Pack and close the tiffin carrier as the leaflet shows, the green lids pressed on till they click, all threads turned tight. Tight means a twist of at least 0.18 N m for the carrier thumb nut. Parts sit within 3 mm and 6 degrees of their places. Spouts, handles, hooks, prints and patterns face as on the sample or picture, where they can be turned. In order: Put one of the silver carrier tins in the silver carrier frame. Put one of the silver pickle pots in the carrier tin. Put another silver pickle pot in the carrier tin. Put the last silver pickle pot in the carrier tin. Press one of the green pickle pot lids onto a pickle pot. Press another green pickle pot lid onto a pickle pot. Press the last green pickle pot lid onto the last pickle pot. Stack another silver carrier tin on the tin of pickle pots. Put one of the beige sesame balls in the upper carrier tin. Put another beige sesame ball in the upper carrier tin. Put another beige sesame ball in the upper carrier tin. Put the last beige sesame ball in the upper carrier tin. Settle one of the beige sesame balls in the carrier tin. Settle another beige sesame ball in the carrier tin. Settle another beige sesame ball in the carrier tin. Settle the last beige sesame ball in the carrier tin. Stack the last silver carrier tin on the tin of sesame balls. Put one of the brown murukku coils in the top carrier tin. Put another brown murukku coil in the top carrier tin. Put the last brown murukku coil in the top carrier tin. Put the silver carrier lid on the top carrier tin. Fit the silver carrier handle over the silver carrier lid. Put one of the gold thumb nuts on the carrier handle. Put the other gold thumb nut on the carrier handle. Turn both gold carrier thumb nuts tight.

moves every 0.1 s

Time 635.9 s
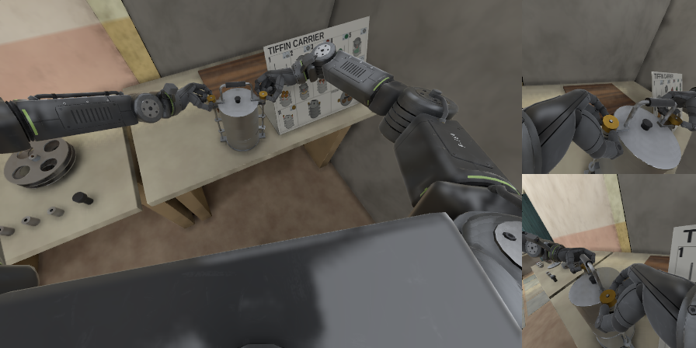C563 R501609370443554438427500568013t514521591i514557592m505536562r492534555l482533550e575575315 L464610367583555512515500401013t514479590i515443591m505463562r492466556l482467550e393553284

R500499497500505500500t500502498i501496498e508497498 L506498498500506499500t499503500i500505500
R500500497500510500500t501512494i503487493m500500498r500500498l501500498 L503499499500510500500t500503500i500503500
R500499497500515500500t503523489i504480487m500500497 L500499499500515500500t501492497i502508496m501500500r500500499l500500499
R501499496500519500500t503526487i504480487r500500497 L498499500500518501500t502480492i503515491m500500499r500500497l500500498
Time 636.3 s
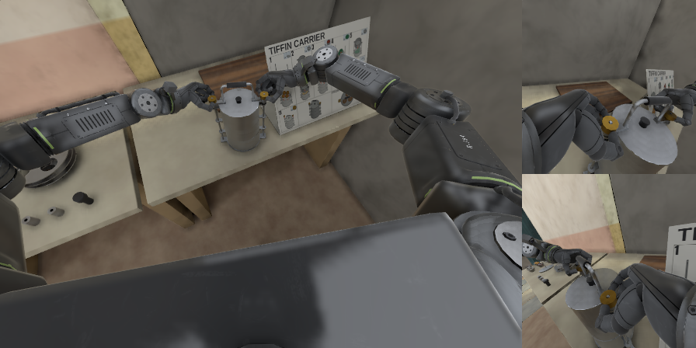C563 R501610370437555444434500575012t514521590i516553590m505537560r492534554l482533548e580574313 L465610367583555503504499400012t514480590i515448591m506464560r492466555l482467550e392565280

R502499497500522500500i504479487m500500497l501500498 L500498499500522500500t503473487i504520486m500500497
R502499497500524500500t503526486i504478486r500500498 L500498499501524499500l501500498
R501499497500525500500t504525487i505477485m500500497r500500498l500500498 L500498499501525499500t503473486i503522485m500500497r500500498l501499498
R501499498500525500500t504524487r500500498l500500498 L500498500501525499500t504474486m500500497r500500498
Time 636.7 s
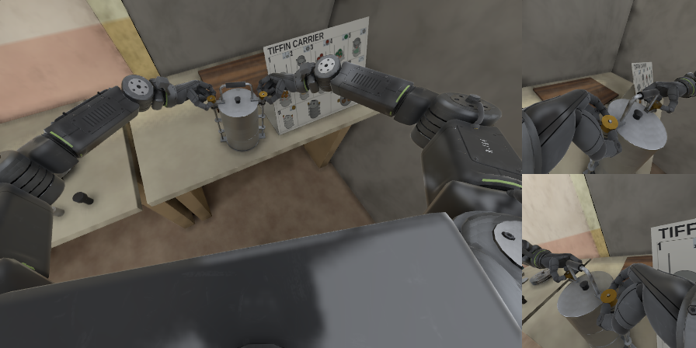C563 R500610370426555461454501589010t514524590i515555592m505537557r492534551l483533546e588573310 L464610367582555483480499402010t514477591i515447591m505463557r492466552l483466547e396577281

R501499498500525500500t504522488i505478485m500500498r500500498 L500498500501525499500r500500498l500500498
R500499498500525500500t504523487i505477484m500500498r500500498l500500498e513464501 L500499500500525499500t504475485m500500498r500500498l500500498
R497499497500524501500t503522488i505478485m500500498r500500498 L500499500500525499500
R497499496500524502500t503520490i505479487m500500498r500501498l500501498 L500499500500525499500i505523484m500499498r500500498l500500498
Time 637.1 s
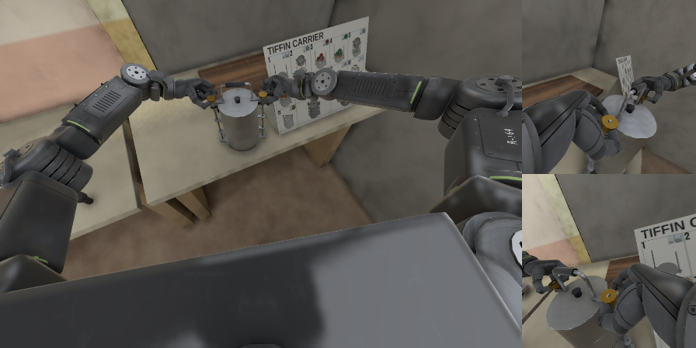C563 R499609371418555482479501598010t514524590i515555591m505537554r492534549l482533544e593564309 L464610367575555463456499410009t515477591i515447591m505463555r492467550l482466545e405578289

R500498497501522501500t503518491i504481489m500500498r500501498e476424518 L500498500500523499500
R502498499501516500500t504520490i505479487m500501498 L500498499500517499500
Rt504523488i505478486r500501499l500501499 Lm500499499r500499499l500499499
Rt504524486i505477484
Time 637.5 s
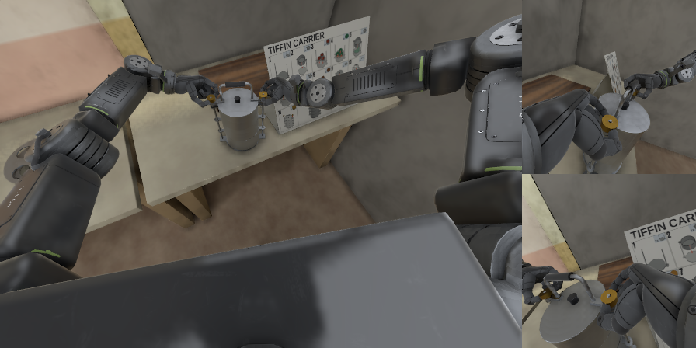C563 R500609370416554496495500600010t514523591i515554591m505538552r492535547l482535543e588545313 L464610366568554451441500419010t515477591i515447591m505462553r492466549l482466544e418575296

R503499501500502499500
Rr499501499 L500498498500501501500t503477486i505521486r499499499l500499499
R502498500 Lt502482490i504518490m500500499r499499498
Lt501486493i503514493m500500498l500499499
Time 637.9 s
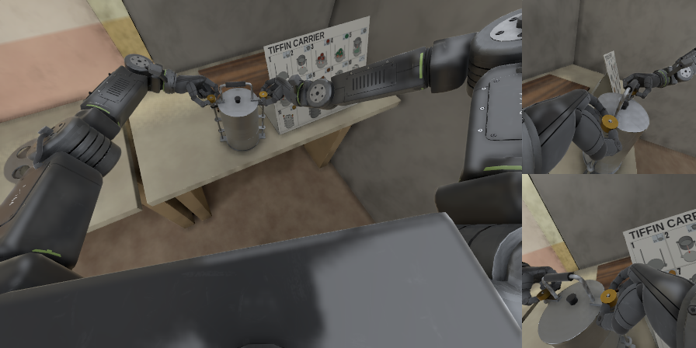C563 R500609370416554496496500600010t514524591i515554592m505538552r491536547l482535542e588544313 L464609366567554450440500420010t515477591i515447592m505462552r491465547l482465543e419575297

Lt501487493i503513493m500500499r500499499
Rt503518491i503483489 Lt500492496i501509496
Rt501506498i501494498 Lt500498499i499504498m500500501
R502498500500499500500t500499500i500501500 L501498498500499500500t500501500i498500500r500501500e501496501
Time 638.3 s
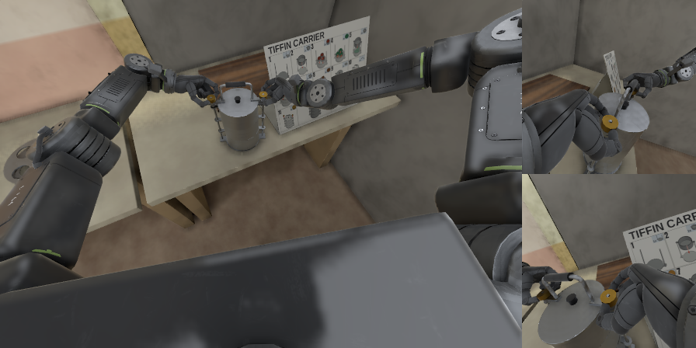C563 R500609370416554497496500600011t514523591i515555592m505538552r491536547l482535542e588543313 L464609366567554450440500420011t514477591i515445592m505462552r492464547l482464542e419575297

R500498500500493500500t500498500 L500498499500494500500t500501500i499499500
R498499500500487500500t500498499i500501499 L500499499500488500500t500502500
R498499500500483500500t500498499i500502499 L499499498500483500500t500502499i499498499
R503500502501482499500t499495500i499505499m500499502r500500501l500500501 L499499497500481500500t500505500i499494499m500501502r500500501l500501502
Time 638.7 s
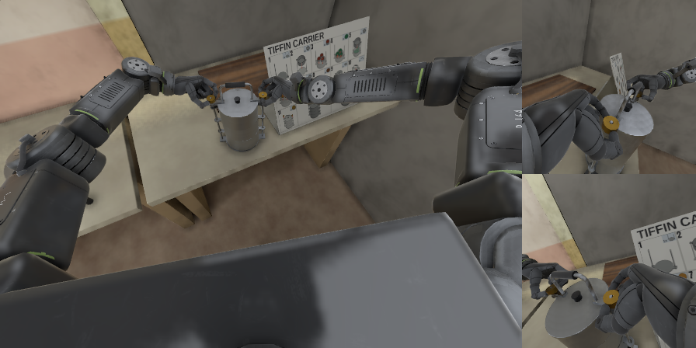C563 R498609370417554485483501599015t514520590i515557591m505538551r491536547l482535542e591553311 L463610367572555458450499413015t514480591i514444592m505462552r492465547l482464542e412576293

R506500503501481499500t499496500i499505500m500500504r500499503l500499503 L500499496500479500500t500505500m500501505r500501503
R507500502501479499500t500498500i499503500m500499508r500498506l500498505 L499499496500478500500t500504499r500501506l500501503
R504499501500478500500m500500505r500500504l500499503 L499499497500477499500t500500499i500499500m500500505l501502505
R501497500500476501500m500500505r500500502 L499499497501476499500t500498499m500500505l500501503e472496478
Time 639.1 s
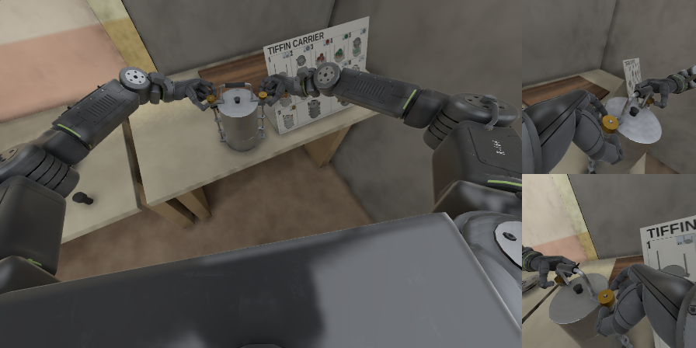C563 R500610370423556468462501593019t514517591i514561591m505537559r491535552l481533547e592571307 L463610367580555475471499404021t514484591i514439592m505463558r492467552l482466547e401578285

R500497500500476502500m500499504r500500502l501500501 L499499497501476499500r500500502
R499498499500476502500 L499499497501476500500m500501503r500500502l500500501
R499498499500476501500 L500499497500476500500
R499498499500476501500r500500502l500500501 L501498497500476500500r500500502l501501502
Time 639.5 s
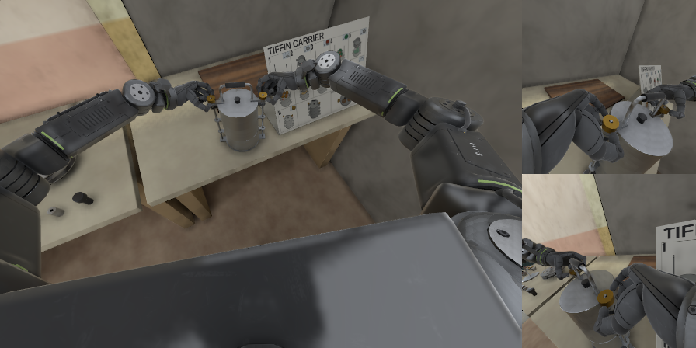C563 R501610370433554450440501580018t514518591i514561591m505536562r491534553l482533548e585576310 L464610367583556497496499400018t514482590i514439592m505464562r492467554l482467548e393574280

R499498499501477500500l500500501 L505498497500478499500m500500501
R499498499501480500500l500500501 L506498495501482498500
R499499498500484500500r500500501l500500501 L502497495501485498500l500500501e521416527
R501498498500490500500l500500501 L498497496501490500500e520440520
